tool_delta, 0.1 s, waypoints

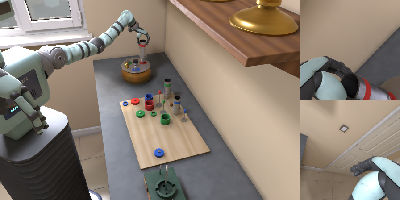R -236 288 312, 0 100 0, 91 0 -42, 81, tips 13 -10 103, 18 89 104, 3 90 105. L -47 658 1456, -1 100 0, -96 -1 -27, 41, tips 13 -11 105, 20 -64 105, 6 -65 105. Base. Camera 920, 0 62 79, 100 0 0

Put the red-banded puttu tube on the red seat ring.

R499500500500500500500 L500500502501501500486t501481497i499509498m500510497 B501499500
